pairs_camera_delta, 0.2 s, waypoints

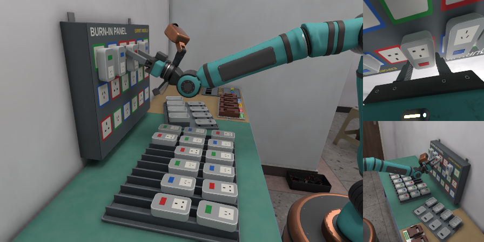R -166 -238 776, -88 -48 -4, -17 38 -91, 53. Camera 437, 4 -92 -39

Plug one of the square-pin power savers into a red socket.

position x=-27 y=-2 z=+3 rotation rx=+0.1 ry=+0.0 rz=-0.1 grip=-6
